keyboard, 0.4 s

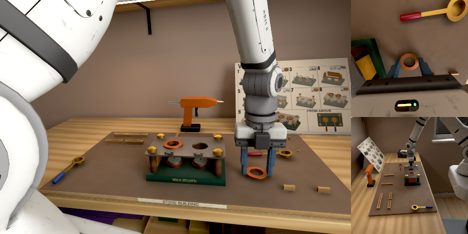R 189 300 470, 0 100 0, 98 0 -19, 49. Base. Camera 329, -2 30 95, 100 6 0

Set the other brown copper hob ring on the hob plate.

> a2 r23 w1 x10
